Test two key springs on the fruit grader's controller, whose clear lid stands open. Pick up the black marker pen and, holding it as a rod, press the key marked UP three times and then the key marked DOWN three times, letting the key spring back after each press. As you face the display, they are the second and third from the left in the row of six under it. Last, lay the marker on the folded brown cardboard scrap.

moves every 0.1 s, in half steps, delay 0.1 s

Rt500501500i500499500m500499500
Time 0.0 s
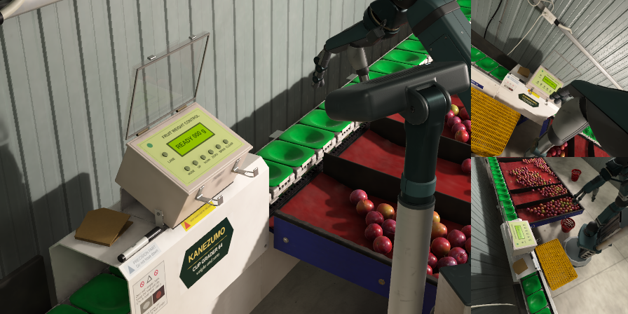C528 R550635572500600500428500569096t515488623i521606624m504606625e615652516

R487502506503498503500t500512501i500488501m500488500
R462506514505494506500t500511501i500486501
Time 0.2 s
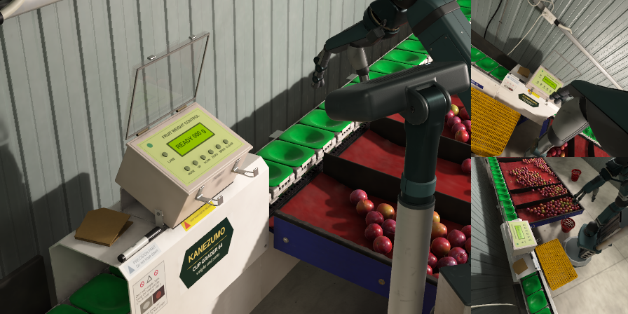C528 R549635572500600500428500569096t515489623i521604625m504605625e615652516

R437514525508492509500t500514501i500487500m500488500
R417520533511490512500t500513500i500488500m500488500
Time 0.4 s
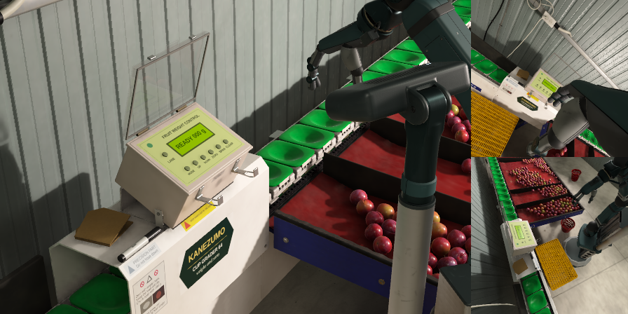C528 R545636574497600502426496567081t515499624i521593625m504596625e614651517

R408528535512490516500t500512500i500488500m500488500
R404532533512490516500t500512500i500488500m500488500
